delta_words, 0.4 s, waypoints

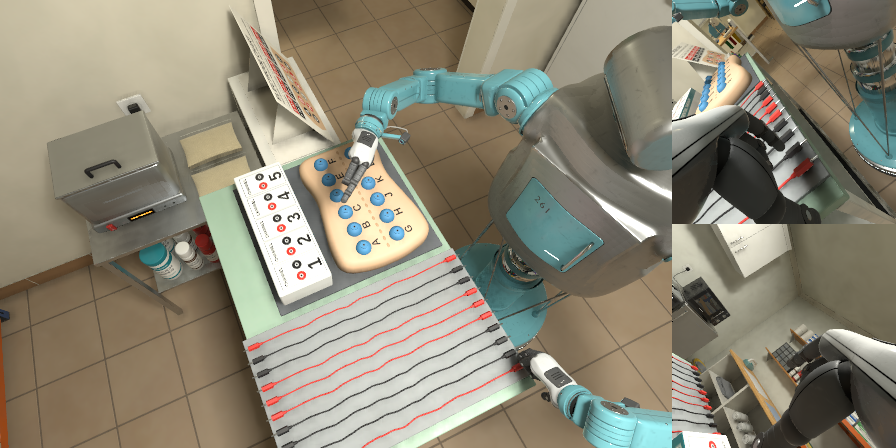R 1 779 470, -39 68 -62, -15 -71 -69, 72, tips 15 -12 123, 16 105 124, 6 44 74. L 409 981 102, 0 100 0, 41 0 -91, 51, tips 15 -2 124, 16 -91 125, 6 -44 74. Base. Camera 1896, -3 89 45, 100 3 0

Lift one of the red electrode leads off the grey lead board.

R right 0 close 1t500500500i500500500m500500500 L down 41 tipaway 0 close 1t500500500i500500500m500500500 B500500500
